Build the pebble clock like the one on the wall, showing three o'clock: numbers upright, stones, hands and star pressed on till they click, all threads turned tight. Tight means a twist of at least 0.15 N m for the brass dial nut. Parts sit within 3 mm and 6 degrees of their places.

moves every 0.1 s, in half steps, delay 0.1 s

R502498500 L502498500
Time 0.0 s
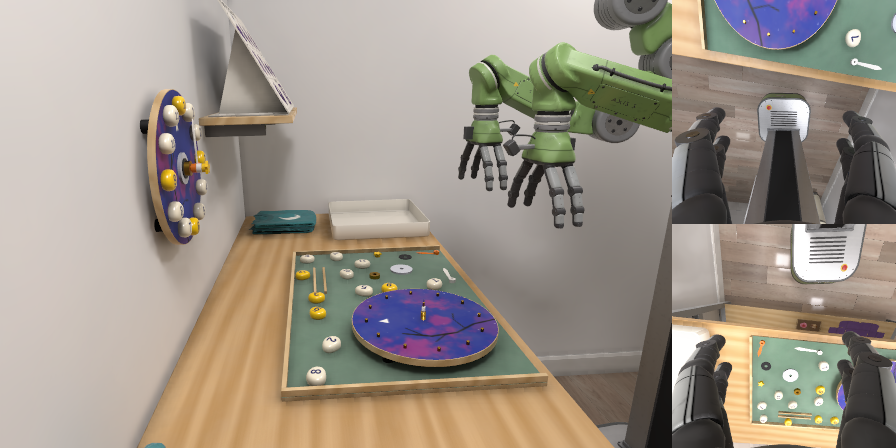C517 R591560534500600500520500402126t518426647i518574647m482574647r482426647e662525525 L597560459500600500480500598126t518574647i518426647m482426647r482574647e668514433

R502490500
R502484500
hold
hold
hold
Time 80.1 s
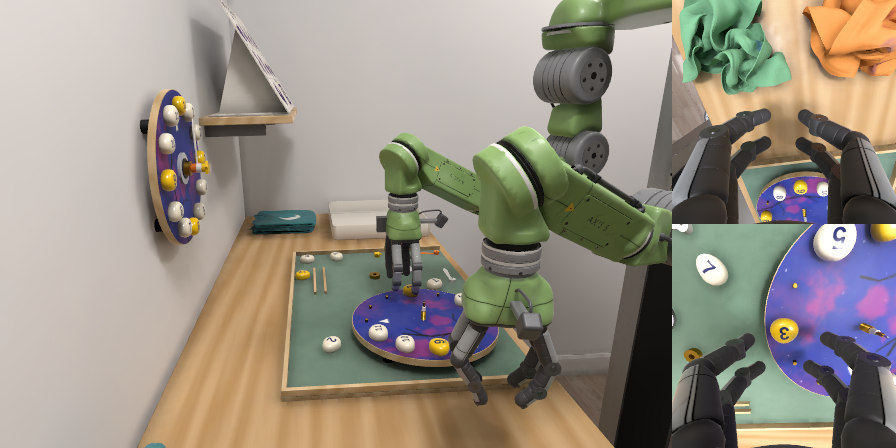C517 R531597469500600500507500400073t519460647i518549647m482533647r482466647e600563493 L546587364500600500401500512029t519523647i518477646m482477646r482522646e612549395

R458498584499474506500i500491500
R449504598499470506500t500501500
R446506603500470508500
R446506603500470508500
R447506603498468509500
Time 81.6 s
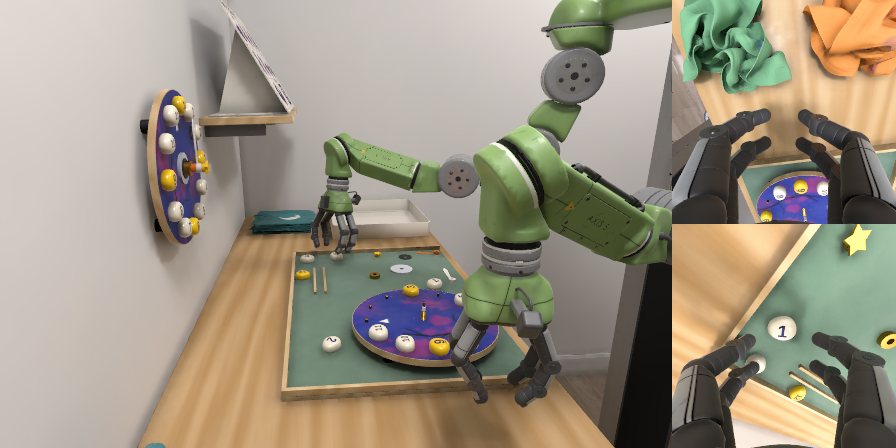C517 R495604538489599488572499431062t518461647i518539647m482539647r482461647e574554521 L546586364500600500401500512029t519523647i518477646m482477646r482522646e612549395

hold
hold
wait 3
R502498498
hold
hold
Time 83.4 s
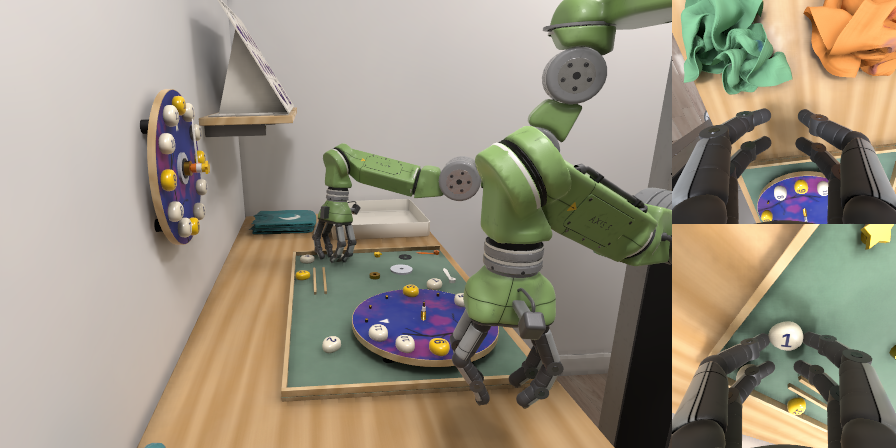C517 R495610537489599488573499432036t518477647i518529648m482519647r482481647e574556520 L546586364500600500401500512029t519523647i518477646m482477646r482522646e612549395

Ri500487497m500493497r500507497
Rt500507498i500486497
R502502502
R502498500500500500500
hold
hold
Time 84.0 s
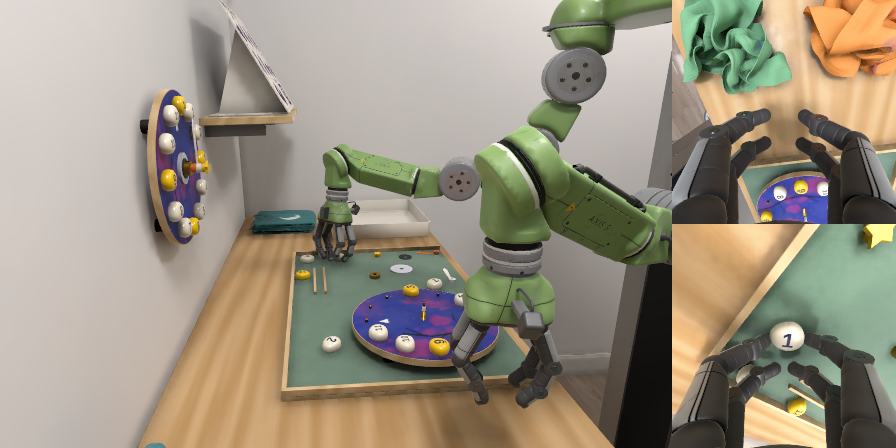C517 R495611537490599488573499432033t518479647i518529647m482511644r482488644e574556520 L546587364500600500401500512029t519523647i518477646m482477646r482522646e612549395

hold
hold
Rt500505499i500492498
Rt500501500i500498500
Rt500499500i500501500m500501500r500499500
Rt500499500i500502500m500502500r500498500
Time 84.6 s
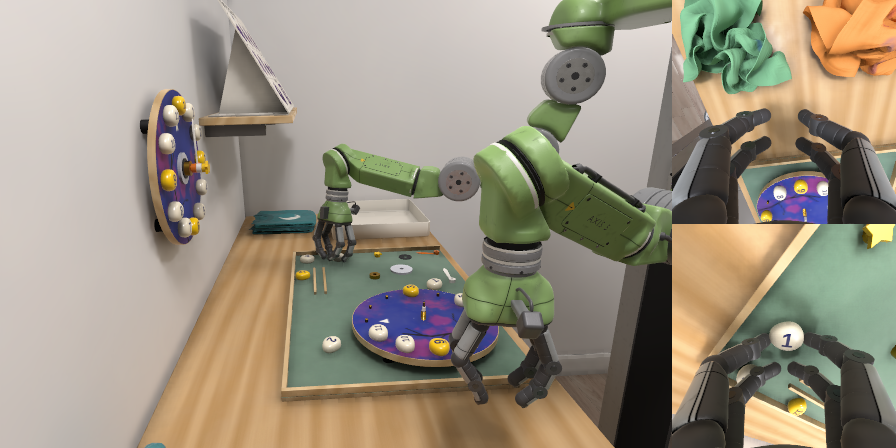C517 R494610537489599488573499432035t518478647i518529647m482511644r482488644e574556520 L546586364500600500401500512029t519523647i518477646m482477646r482522646e612549395

R502500500t500498499m500503500r500497500
Rt500498499i500502499m500503500r500497500
Rt500494500i500507500m500511501r500489501
Rt500489500i500514499m500518502r500482502
Rt500486500i500517500m500521502r500479502
Ri500514500m500516502r500484502
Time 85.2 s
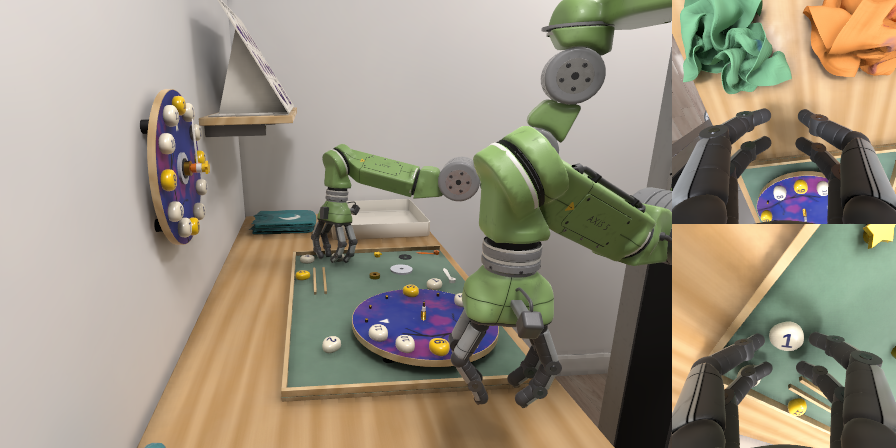C517 R494611537489599488573499432060t518466647i518542647m482529646r482471646e574556520 L546586364500600500401500512029t519523647i518477646m482477646r482522646e612549395

Ri500504500
Ri500498500m500505500
Ri500495500m500502500r500498500
Ri500495500
R502496502500500502500i500495500
R502486502
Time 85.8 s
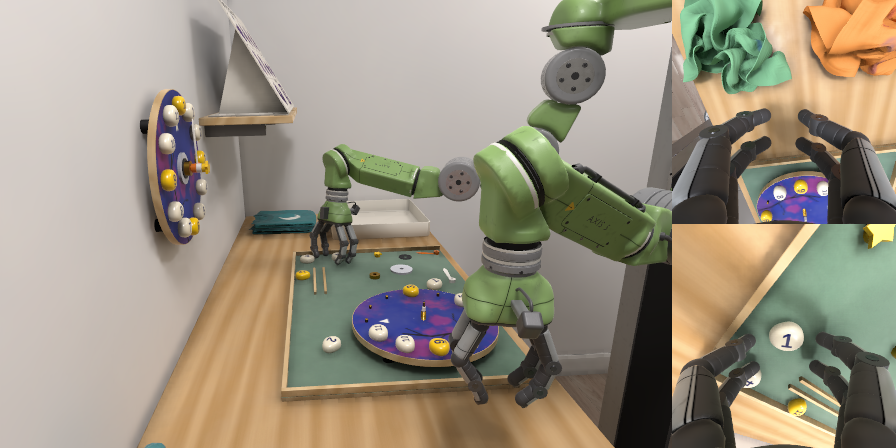C517 R494611537489599488573499432066t518461646i518543647m482539647r482462647e574556520 L546586364500600500401500512029t519523647i518477646m482477646r482522646e612549395

R502478500i500497500
R502476500
R502476500
R500476500i500499500
R502480500
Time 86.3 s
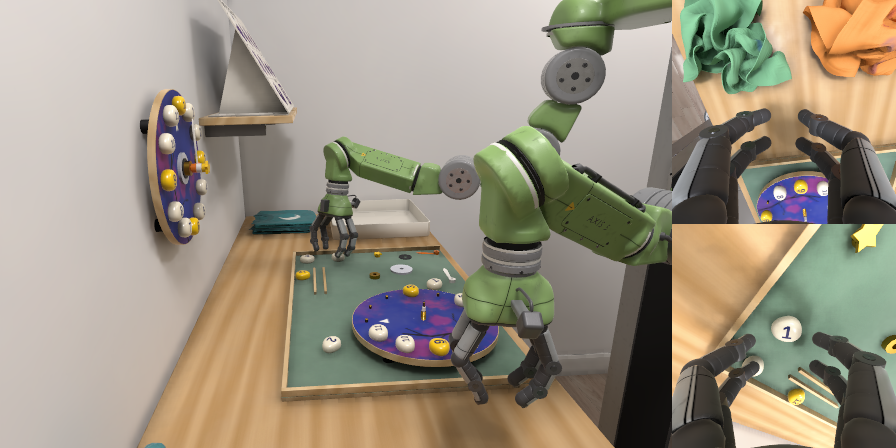C517 R495605537488599488573500432063t518461646i518540647m482539647r482461647e574555520 L546586364500600500401500512029t519523647i518477646m482477646r482522646e612549395

R502486500
R502494500
R502502500
R502506500
R502504500
